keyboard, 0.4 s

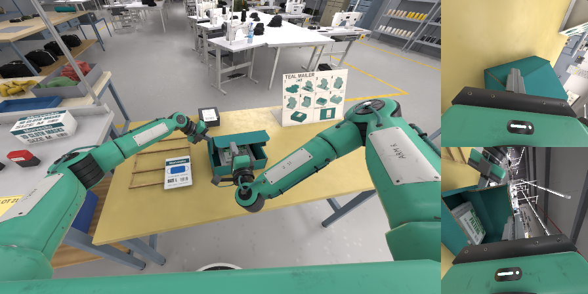R 46 434 417, -19 -1 98, 0 -100 -1, 3. L -38 567 585, 74 66 12, 65 -75 12, 0. Base. Camera 635, 0 72 69, 100 0 0

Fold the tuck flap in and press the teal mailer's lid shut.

R> f12 s2 z2
